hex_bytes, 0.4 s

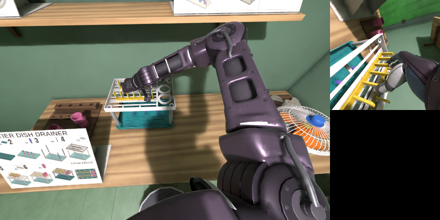R -165 427 454, -2 84 55, -100 0 -4, 44, tips 12 1 105, 13 77 105, 5 38 52, -9 35 47, -18 35 43. Base. Camera 677, 0 78 62, 100 0 0

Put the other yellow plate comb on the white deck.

80080080080080080057B7F57047F47F68F67F48007F981A8047F88117FE80080D800800800
